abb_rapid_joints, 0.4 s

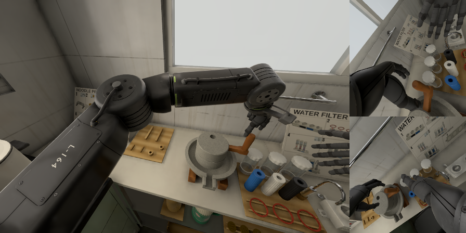R joints 105 106 -72 127 -64 79 -68, 361 -331 319, 29 87 -39, 44 -49 -75, 40, tips 58 73 72, 29 120 81, 5 132 82, -19 124 78, -41 102 71. L joints 111 -11 -89 71 89 -64 32, 465 -240 276, 5 6 -100, -59 81 2, 63, tips 13 -2 105, 21 -77 105, 5 -78 105, -8 -34 52, -18 -33 47. Torso joints 619. Base. Camera 140 3 547, 81 7 -58, 8 -100 0
T_ROB_R: MoveAbsJ [104.7,106.0,-72.0,126.9,-63.6,78.8,-68.5], vmax, fine, tool0;
T_ROB_R: g_MoveTo 40.2;
T_ROB_R: Set_thumb [58.1,73.5,72.4];
T_ROB_R: Set_index [28.6,120.5,81.2];
T_ROB_R: Set_middle [4.8,132.0,82.0];
T_ROB_R: Set_ring [-19.5,124.5,78.2];
T_ROB_R: Set_little [-40.7,102.2,71.4];
T_ROB_L: MoveAbsJ [111.4,-11.0,-89.2,71.2,89.0,-64.0,31.9], vmax, fine, tool0;
T_ROB_L: g_MoveTo 63.2;
T_ROB_L: Set_thumb [12.9,-1.8,104.7];
T_ROB_L: Set_index [20.5,-77.5,105.1];
T_ROB_L: Set_middle [5.4,-77.7,105.3];
T_ROB_L: Set_ring [-8.1,-34.3,51.5];
T_ROB_L: Set_little [-18.3,-32.9,46.8];
Set_torso [619.2];
Set_base [0.0,0.0,0.0];

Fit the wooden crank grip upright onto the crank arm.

T_ROB_R: MoveAbsJ [104.7,106.0,-71.9,126.8,-63.6,78.9,-68.4], vmax, fine, tool0;
T_ROB_R: Set_index [28.9,122.2,78.7];
T_ROB_R: Set_middle [4.8,132.1,81.8];
T_ROB_R: Set_ring [-19.5,124.7,78.1];
T_ROB_R: Set_little [-41.1,103.7,68.4];
T_ROB_L: MoveAbsJ [115.8,4.4,-88.4,94.0,90.2,-65.4,40.2], vmax, fine, tool0;
T_ROB_L: g_MoveTo 64.4;
T_ROB_L: Set_thumb [12.9,-0.8,104.6];
T_ROB_L: Set_index [19.6,-78.1,105.2];
T_ROB_L: Set_middle [5.4,-78.5,105.3];
T_ROB_L: Set_ring [-8.1,-34.3,53.8];
T_ROB_L: Set_little [-17.8,-32.9,48.5];
Set_torso [618.4];
Set_base [0.1,0.0,0.0];
